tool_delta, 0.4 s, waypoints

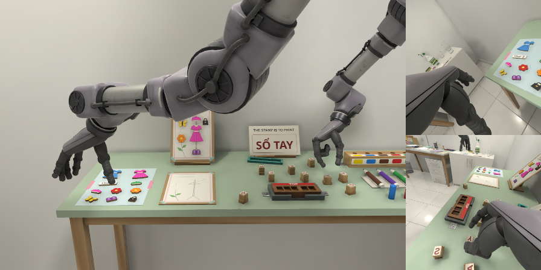R 399 404 974, 9 88 -46, -99 14 7, 18, tips 15 23 124, 22 70 126, 5 44 74, -11 40 66, -27 37 60. L -277 327 729, 0 100 0, 93 0 -37, 96, tips 15 12 123, 26 -105 124, 5 -106 125, -16 -106 122, -40 -102 103. Base. Camera 477, -1 30 95, 100 2 0

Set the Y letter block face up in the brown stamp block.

R492501515484500529501t500500500i500500500m500500499r500500500l500500500 L500500500 B500500501
